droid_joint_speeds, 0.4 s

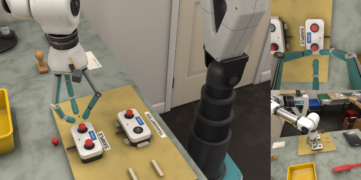R joints 116 1 -115 74 -60 75 -93, 516 149 87, -1 0 -100, 92 -40 0, 21, tips 0 -17 199, 15 8 199, -15 9 199. Torso joints 333. Camera 541 722 587, -23 -76 -61, -95 30 -1

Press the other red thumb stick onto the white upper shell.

[-0.18, -0.14, -0.13, -0.48, 0.07, 0.03, 0.45, 0.87, 0.000, 0.000, 0.000, 0.000, 0.000, 0.000, 0.000, 0.000, 0.000, 0.000]
